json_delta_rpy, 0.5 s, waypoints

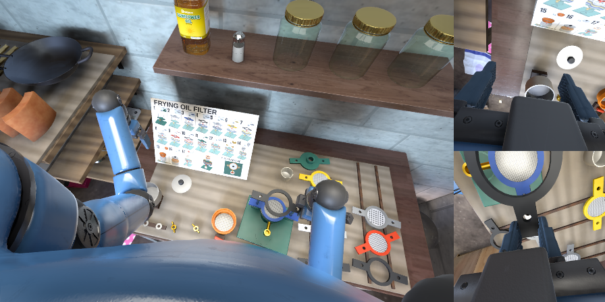R 327 -207 999, 8 -1 -100, 99 -15 9, 27. L 457 445 1030, 0 0 -100, 0 -100 0, 94. Base. Camera 95 13 1734, 48 10 -87, 19 -98 0

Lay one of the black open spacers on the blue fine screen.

{"right": {"position": {"x": 0.7, "y": 1.2, "z": -27.6}, "rotation": {"roll": -1.9, "pitch": 1.7, "yaw": 0.3}, "grip": 0.00}, "left": {"position": {"x": 0.2, "y": -0.1, "z": 0.0}}}
